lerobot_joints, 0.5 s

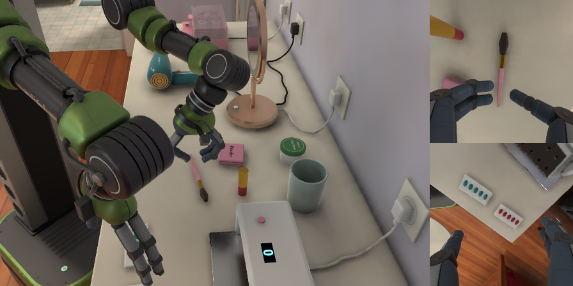R joints -2 60 14 1 -114 2, 676 -197 149, 0 0 -100, 100 0 0, 126, tips 0 -75 146, 12 74 147, -12 74 147. L joints -6 21 68 36 -108 66, 553 108 54, 0 0 -100, -58 -81 0, 24, tips 0 21 129, 12 -20 131, -12 -20 131. Torso joints 675. Camera 1036 -391 663, -50 59 -63, 76 65 0
{"right_j1.pos": -2.1, "right_j2.pos": 60.3, "right_j3.pos": 13.9, "right_j4.pos": 1.5, "right_j5.pos": -114.0, "right_j6.pos": 2.2, "right_grip.pos": 100, "right_thumb_x.pos": 0.0, "right_thumb_y.pos": -74.8, "right_thumb_z.pos": 145.6, "right_index_x.pos": 11.5, "right_index_y.pos": 73.6, "right_index_z.pos": 146.7, "right_middle_x.pos": -11.5, "right_middle_y.pos": 73.6, "right_middle_z.pos": 146.7, "left_j1.pos": -6.2, "left_j2.pos": 21.4, "left_j3.pos": 67.6, "left_j4.pos": 35.9, "left_j5.pos": -107.5, "left_j6.pos": 66.1, "left_grip.pos": 19, "left_thumb_x.pos": 0.0, "left_thumb_y.pos": 21.1, "left_thumb_z.pos": 129.4, "left_index_x.pos": 11.5, "left_index_y.pos": -19.6, "left_index_z.pos": 130.7, "left_middle_x.pos": -11.5, "left_middle_y.pos": -19.6, "left_middle_z.pos": 130.7, "t1.pos": 675.5}

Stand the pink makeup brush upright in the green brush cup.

{"right_j1.pos": -2.1, "right_j2.pos": 60.9, "right_j3.pos": 13.0, "right_j4.pos": 1.4, "right_j5.pos": -113.9, "right_j6.pos": 2.2, "right_grip.pos": 100, "right_thumb_x.pos": 0.0, "right_thumb_y.pos": -74.8, "right_thumb_z.pos": 145.6, "right_index_x.pos": 11.5, "right_index_y.pos": 73.6, "right_index_z.pos": 146.8, "right_middle_x.pos": -11.5, "right_middle_y.pos": 73.6, "right_middle_z.pos": 146.8, "left_j1.pos": -6.2, "left_j2.pos": 21.3, "left_j3.pos": 68.4, "left_j4.pos": 36.0, "left_j5.pos": -108.0, "left_j6.pos": 66.5, "left_grip.pos": 19, "left_thumb_x.pos": 0.0, "left_thumb_y.pos": 20.5, "left_thumb_z.pos": 129.5, "left_index_x.pos": 11.5, "left_index_y.pos": -19.9, "left_index_z.pos": 130.8, "left_middle_x.pos": -11.5, "left_middle_y.pos": -19.9, "left_middle_z.pos": 130.8, "t1.pos": 648.4}
